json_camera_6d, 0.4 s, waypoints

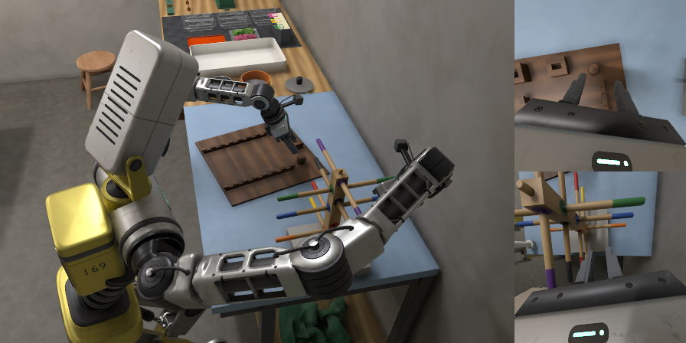R 286 76 1018, -18 40 90, 92 -26 30, 20. L 115 -88 1431, 48 62 63, 5 69 -72, 51. Base. Camera 1005, 0 -74 -68
{"right": {"position": [0.286, 0.076, 1.018], "rotation": [-0.356, -0.877, 0.322, 0.917, -0.263, 0.299], "gripper": 0.020}, "left": {"position": [0.115, -0.088, 1.431], "rotation": [0.877, -0.375, -0.301, 0.049, 0.694, -0.719], "gripper": 0.051}, "base": [0.000, 0.000, 0.000]}

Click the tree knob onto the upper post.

{"right": {"position": [0.286, 0.076, 1.018], "rotation": [-0.357, -0.877, 0.322, 0.917, -0.263, 0.300], "gripper": 0.020}, "left": {"position": [0.126, -0.069, 1.470], "rotation": [0.857, -0.457, -0.238, 0.153, 0.667, -0.729], "gripper": 0.051}, "base": [0.000, 0.000, 0.000]}
